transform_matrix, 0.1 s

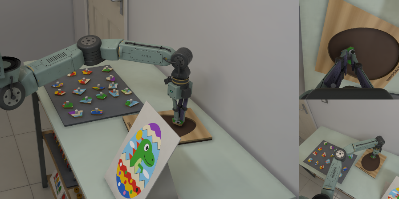R 851 -138 871, 0 0 -100, -97 -24 0, 9. Base. Camera 126 -1505 1766, 35 81 -47, 92 -39 2
matrix: 0.243 -0.970 -0.002 0.851 -0.970 -0.243 -0.003 -0.138 0.002 0.003 -1.000 0.871; gripper: 0.009
base: 0.000 0.000 0.000

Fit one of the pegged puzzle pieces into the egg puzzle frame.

matrix: 0.243 -0.970 -0.002 0.851 -0.970 -0.243 -0.004 -0.138 0.004 0.003 -1.000 0.862; gripper: 0.000
